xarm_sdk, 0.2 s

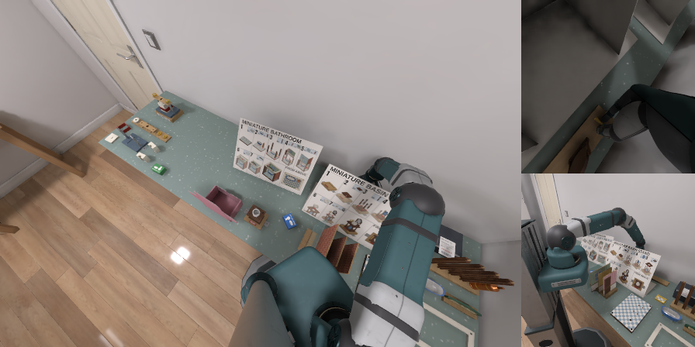R 609 259 38, 30 -52 -80, -36 72 -60, 1, tips 15 35 125, 16 58 126, 6 43 74. Base. Head 61 62. Camera -29 229 900, 22 40 -89, 87 -49 0
arm.set_servo_cartesian([609.0, 259.5, 38.4, -143.0, 1.7, -152.3])
arm.set_gripper_position(8)
arm.move_thumb(15.1, 35.0, 124.7)
arm.move_index(15.7, 58.4, 125.7)
arm.move_middle(6.5, 43.4, 73.9)
base.move(0.0, 0.0, 0.0)
head.move(60.9, 62.5)

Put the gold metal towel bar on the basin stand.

arm.set_servo_cartesian([610.8, 257.9, 35.9, -143.0, 1.8, -152.4])
arm.set_gripper_position(11)
arm.move_thumb(15.3, 35.0, 124.8)
arm.move_index(15.4, 58.6, 125.7)
arm.move_middle(6.4, 43.5, 73.4)
